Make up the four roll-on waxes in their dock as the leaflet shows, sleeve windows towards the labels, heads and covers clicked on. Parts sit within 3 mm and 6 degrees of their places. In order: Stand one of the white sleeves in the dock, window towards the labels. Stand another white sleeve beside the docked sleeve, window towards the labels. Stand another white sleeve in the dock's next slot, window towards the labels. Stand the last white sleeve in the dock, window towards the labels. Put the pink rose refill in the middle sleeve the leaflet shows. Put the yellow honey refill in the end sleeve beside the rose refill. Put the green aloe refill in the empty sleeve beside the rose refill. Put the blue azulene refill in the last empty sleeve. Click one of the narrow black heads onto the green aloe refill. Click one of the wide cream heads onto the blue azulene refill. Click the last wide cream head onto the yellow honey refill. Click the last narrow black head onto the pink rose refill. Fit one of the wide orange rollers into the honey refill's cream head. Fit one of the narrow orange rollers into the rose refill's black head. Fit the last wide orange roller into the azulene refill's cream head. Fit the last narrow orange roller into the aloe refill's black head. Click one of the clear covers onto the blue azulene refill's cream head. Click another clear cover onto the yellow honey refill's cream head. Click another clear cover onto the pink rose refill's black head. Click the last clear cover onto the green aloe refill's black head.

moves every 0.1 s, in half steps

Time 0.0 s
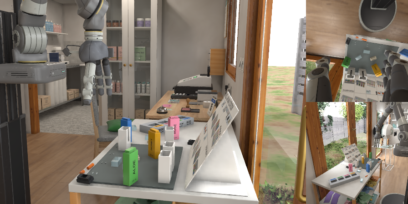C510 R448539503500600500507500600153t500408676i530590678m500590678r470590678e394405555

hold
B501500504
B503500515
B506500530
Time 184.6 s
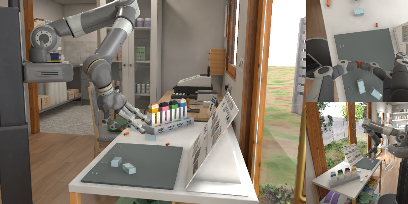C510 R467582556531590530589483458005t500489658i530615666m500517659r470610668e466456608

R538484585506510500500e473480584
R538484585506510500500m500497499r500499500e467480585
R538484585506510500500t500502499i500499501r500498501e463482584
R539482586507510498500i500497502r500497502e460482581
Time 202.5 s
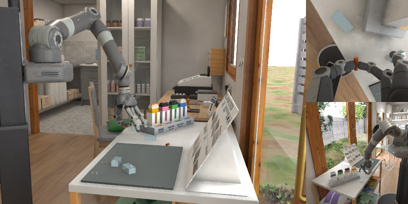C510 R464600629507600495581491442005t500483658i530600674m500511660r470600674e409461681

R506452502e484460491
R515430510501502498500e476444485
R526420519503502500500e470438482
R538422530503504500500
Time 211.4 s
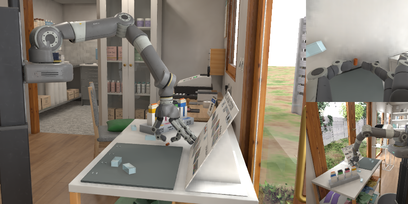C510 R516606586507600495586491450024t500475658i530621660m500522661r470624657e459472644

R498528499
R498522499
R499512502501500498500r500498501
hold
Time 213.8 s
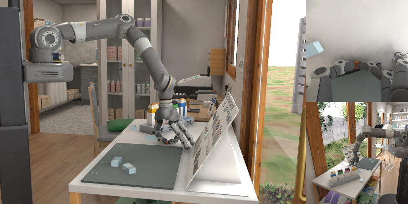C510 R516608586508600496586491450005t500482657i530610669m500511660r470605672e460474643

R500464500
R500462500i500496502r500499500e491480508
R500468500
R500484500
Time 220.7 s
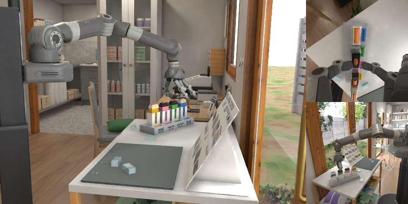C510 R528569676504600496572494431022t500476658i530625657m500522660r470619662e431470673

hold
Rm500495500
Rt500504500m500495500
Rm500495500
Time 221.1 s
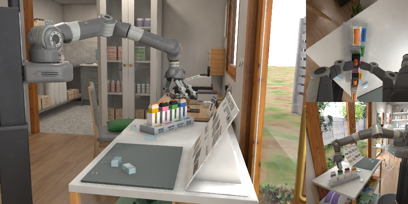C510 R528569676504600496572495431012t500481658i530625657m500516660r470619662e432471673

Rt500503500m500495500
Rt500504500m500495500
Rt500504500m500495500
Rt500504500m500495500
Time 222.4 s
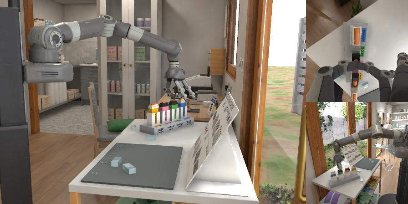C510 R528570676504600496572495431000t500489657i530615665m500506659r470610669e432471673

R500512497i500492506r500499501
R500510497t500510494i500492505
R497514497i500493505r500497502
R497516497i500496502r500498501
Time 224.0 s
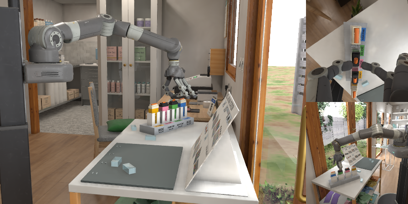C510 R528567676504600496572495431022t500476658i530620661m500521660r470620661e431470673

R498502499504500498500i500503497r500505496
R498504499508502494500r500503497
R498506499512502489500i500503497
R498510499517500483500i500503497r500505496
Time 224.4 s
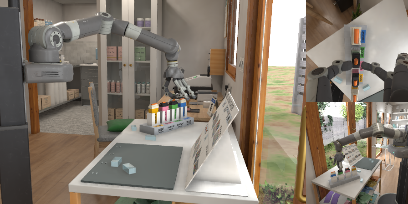C510 R528569676510599503572495430022t500476658i530618663m500521660r470618663e429467673

R497514497520500480500i500503497r500505496
R497514497518502482500i500503497r500508493
R497514497513502488500r500504496
R498516499506502492500i500505496
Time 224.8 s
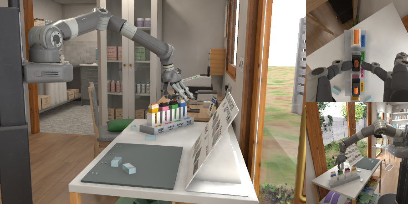C510 R528572675521597515570496429022t500476658i530616665m500521660r470625657e425462674

R500512500
R500506500
Ri500505496
Ri500505496
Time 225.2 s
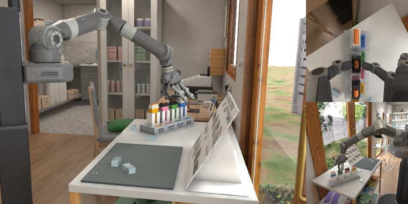C510 R528573676522596515570495429022t500476658i530621660m500521660r470625657e425462674

Rt500505500m500495500
hold
Rt500505500m500495500
Rt500504500m500495500
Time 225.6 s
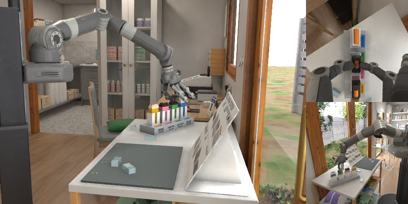C510 R528573676522596515570495429013t500480658i530625657m500516660r470625657e425462674

Rt500503500m500495500
Rt500499500m500498499
Rt500501498i500496504m500496497r500496504
Ri500493506m500495497r500493506
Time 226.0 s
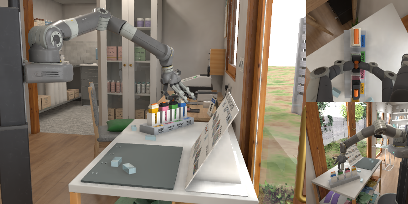C510 R528573676522596515570495429012t500480658i530623658m500515660r470624658e425462674

Rt500504498i500493506m500494497r500493506
Ri500492506r500492506
Ri500492506r500492506
Ri500492506r500492506
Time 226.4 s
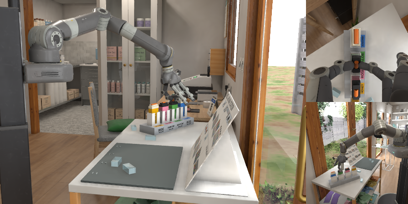C510 R528573676522596515570495429012t500480658i530614666m500515660r470614666e425462674

Ri500492505r500492505
R500498500497500503500i500494504r500492505
R502496501491498511500
R502494501484498515500i500495503r500494504
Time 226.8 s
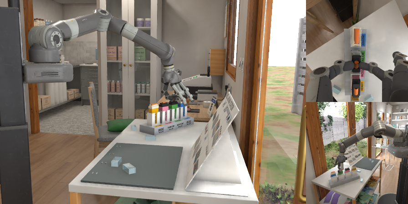C510 R528573676517598511571496430012t500480658i530607671m500515661r470605671e426463674

R501496498483500517500
R500498500484500515500
R500498497485500514500
R500498500487500512500i500498501r500500499
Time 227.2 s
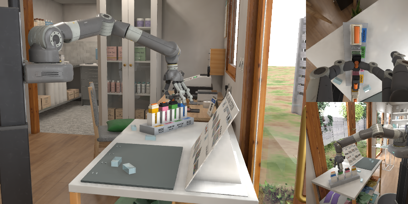C510 R527572675506600499571495430010t500481658i530603673m500514660r470602674e430469673

R500500500487500512500
R502502501485498514500m500497499r500500499
R502506501483498517500i500499500m500497499r500499501
R502504501485500514500t500502499i500499500
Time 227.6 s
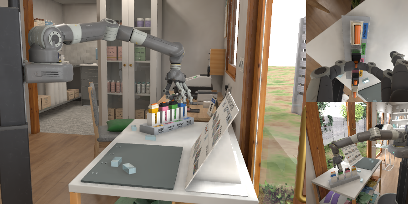C510 R528573675495599487572495431006t500483657i530601673m500511659r470601673e436476671

R502502501494502508500t500503499i500499500
Rm500496499
hold
hold
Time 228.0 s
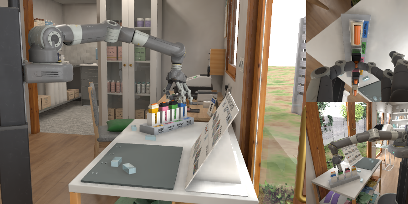C510 R528573675493599486572495431005t500483657i530600674m500512660r470600674e439479669

Rt500501500m500498499
Rt500499500m500500499
Rt500498500m500502499
Rt500497500m500503500
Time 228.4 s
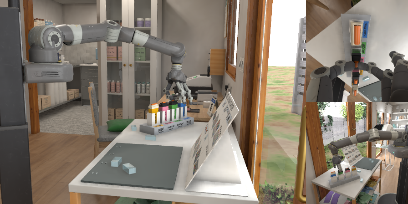C510 R528573675493599486572495431007t500482657i530600674m500512659r470600674e439478669

Rt500495500m500505500
hold
Rt500495501m500503500
Rt500496501
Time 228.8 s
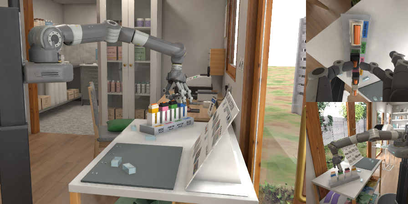C510 R528573675493599486572495431015t500478656i530600674m500517659r470600674e439478669

Rt500496501
R500500500
Rt500495501i500511494m500504500r500511493
R500496500t500495502i500516490r500516490
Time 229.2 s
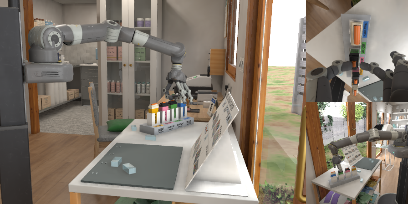C510 R528573675493599486572495431020t500475657i530605671m500519659r470605671e439478669

R500492500i500516489r500519487
R500484500t500500502i500514490m500502501r500514489
R498484499t500503501i500510492r500509493
Rt500503500r500505495
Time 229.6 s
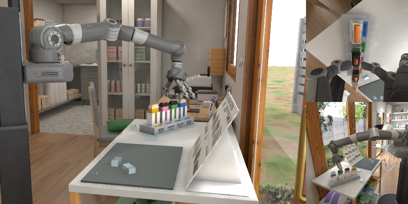C510 R527570675493599486572495431024t500474659i530623659m500521660r470623659e438477669

Rt500503499i500502498r500503497
Ri500505496
Ri500505496
R500492500
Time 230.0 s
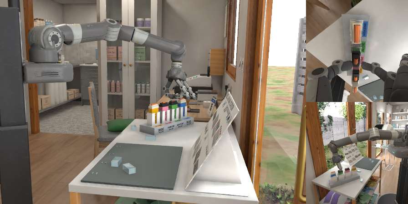C510 R527570675493599486572495431022t500476658i530625657m500521660r470624657e438477669

R500478500
R500476500
R500486500
hold
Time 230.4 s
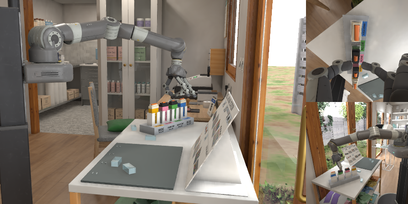C510 R527566675493599486572495431022t500476658i530623658m500521660r470624657e438474669

hold
hold
Rt500497504i500500499m500503503r500499502
Rt500484514i500493506m500517513r500491508
Rt500460521i500485511m500542520r500479515
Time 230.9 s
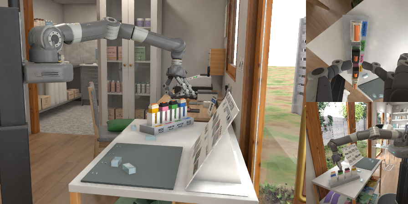C510 R527566675493599486572495431030t500472662i530620661m500526665r470623659e438474669

Rt500444516i500476514m500556515r500471518
Rt500449507i500479512m500551505r500474514
Rt500465498i500482508m500530498
Rt500482496m500513497
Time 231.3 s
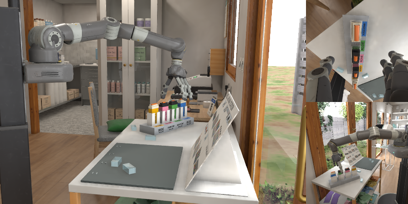C510 R527566675493599486572495431148t500415679i530596676m500586679r470593677e438475669

Ri500495502m500505498
Rt500496498
R494492498500502500500t500506499i500490501m500492500r500491501e492498506
R482476493500506500500t500511499i500487500m500487500r500487500e478484513
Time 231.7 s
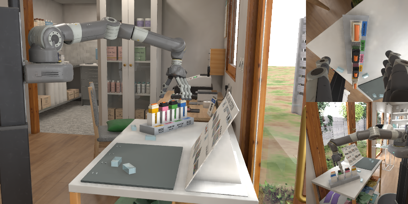C510 R527566675493599486571495430153t500410676i530589678m500588678r470589678e437474669

R467472490500516497500t500511500i500488500m500488500r500488500
R451478484500528494500t500509499i500490499m500489499r500490499
R440488481500540494500t500507500i500488500m500488500r500489500
R437496481500550494500t500507500i500488500m500488500r500488500
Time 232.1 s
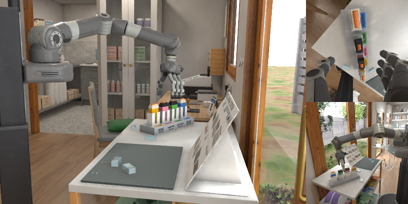C510 R517561672494599488556493417126t500422676i530572678m500571678r470573678e426467675

R439502479498558493500t500507500i500488500m500487500r500488500
R439506479498560493500t500507500i500488500m500488500r500488500e437508533
R439506479498558493500t500508499i500488500m500488500r500488500e441516532
R439508479500558494500t500509499i500488500m500488500r500488500
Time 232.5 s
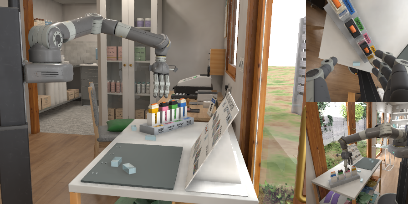C510 R504562667495599490513491401103t500430676i530558678m500557678r470558678e412468682

R439510479500560494500t500510499i500488500m500488500r500488500
R439514479498560496500t500510500i500488500m500488500r500488500
R440520481500558497500t500511500i500488500m500488500r500488500
R442524482501558496500t500511500i500488500m500488500r500488500e449534520
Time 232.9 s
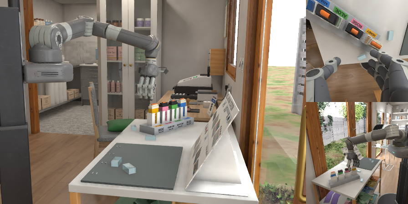C510 R490565663495600493467492406078t500441676i530544678m500543678r470544678e400471687

R446530480500558497500t500511500i500488500m500488500r500488500e449544520
R449536483500558497500t500512500i500495500m500495500r500495500
R455542485500560497500t500512500i500495500m500495500r500495500
R459548486500560497500t500512500i500497500m500498500r500497500
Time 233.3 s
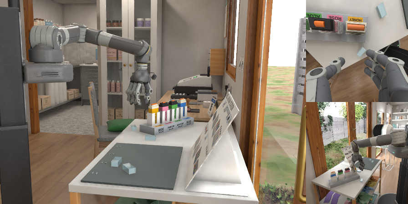C510 R479573659496600496429494430056t500454676i530534678m500533678r470534678e390482691

R465554489501558498500t500512500
R471558491501558498500t500501500m500499500
R478560492501552498500t500503499i500497499m500497499r500497499e480568502
R484562494501542498500t500501500i500499500m500501500r500499500
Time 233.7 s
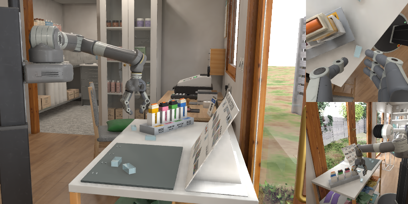C510 R472585657496600498406496467046t500461676i530531678m500531678r470531678e384495692

R491560495501530498500t500504500i500499500m500499500r500499500
R495554496501516498500t500506499i500499500m500499500r500499500
R497536497500506500500t500502500i500501500m500500501r500501500
R499516502500502500500t500501500i500499500m500499500r500499500
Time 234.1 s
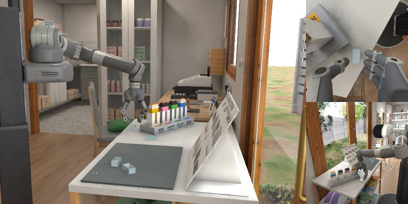C510 R471597657496600499402496482041t500466675i530530678m500530678r470530678e383505691

Rt500503500i500498500m500498500r500498500
Rt500501500i500501500m500501500r500501500
R500498497r500501500
R500506497
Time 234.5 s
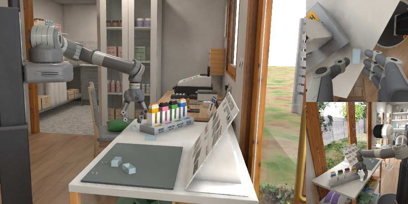C510 R471597657496600499402496482040t500467675i530530678m500530678r470530678e383505691

R501522498
R501534498500498500500
R501534498e500532494
R501524498e498524496
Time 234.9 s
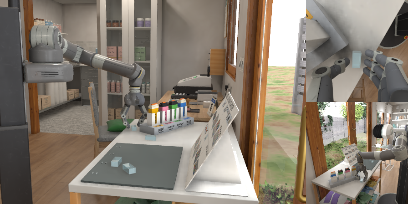C510 R471603657496600499402496481041t500467675i530531678m500531678r470531678e384510690

R500512500
hold
hold
Rt500504500i500495500m500495500r500495500
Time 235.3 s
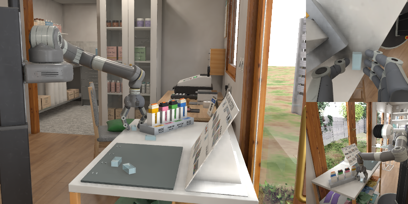C510 R471605657496600499402496481041t500467675i530531678m500531678r470531678e384511690

hold
Rm500495500
Rt500504500i500495500m500495500r500495500
Rt500504500i500496500m500495500r500495500
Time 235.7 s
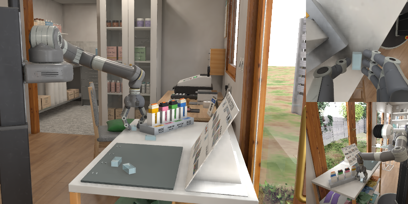C510 R471605657496600499402496481030t500471675i530525678m500525678r470525678e384511690

Ri500496500m500495500
Rt500504501i500495500m500495500r500495500
Rm500495500r500495500
Rt500499500i500496500m500500499
